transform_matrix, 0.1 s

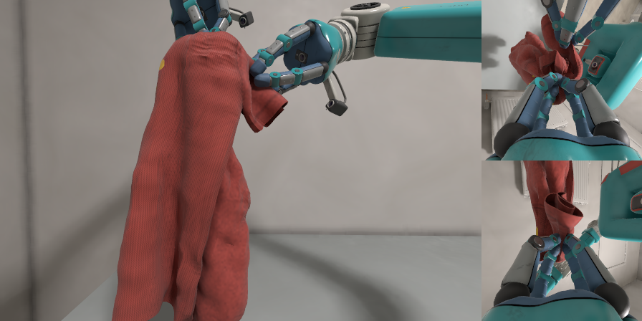R 446 -6 422, -44 77 -46, -76 -5 65, 3, tips 0 -9 124, 7 0 127, 0 7 126, -10 0 125. L 453 60 464, -49 -28 -82, -15 -91 40, 0, tips 0 2 122, 7 0 125, 0 -11 124, -8 0 124. Base. Head 3 2. Camera 168 5 326, 100 5 -4, 5 -100 0
right matrix: -0.479 -0.761 -0.438 0.446 -0.632 -0.048 0.774 -0.006 -0.609 0.647 -0.458 0.422; gripper: 0.003; thumb: 0.000 -0.009 0.124; index: 0.007 0.000 0.127; middle: 0.000 0.007 0.126; ring: -0.010 0.000 0.125
left matrix: 0.859 -0.146 -0.491 0.453 -0.315 -0.906 -0.283 0.060 -0.403 0.398 -0.824 0.464; gripper: 0.000; thumb: 0.000 0.002 0.122; index: 0.007 0.000 0.125; middle: 0.000 -0.011 0.124; ring: -0.008 0.000 0.124
base: 0.000 0.000 0.000
head: 0.052 0.036

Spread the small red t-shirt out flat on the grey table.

right matrix: -0.485 -0.790 -0.375 0.448 -0.657 0.046 0.753 -0.014 -0.577 0.611 -0.542 0.433; gripper: 0.000; thumb: 0.000 0.021 0.101; index: -0.038 0.000 0.084; middle: 0.000 -0.034 0.084; ring: 0.031 0.000 0.086
left matrix: 0.859 -0.147 -0.491 0.453 -0.317 -0.905 -0.283 0.061 -0.403 0.398 -0.824 0.463; thumb: 0.000 -0.024 0.100; index: -0.033 0.000 0.085; middle: 0.000 0.028 0.089; ring: 0.031 0.000 0.087
head: 0.051 0.038
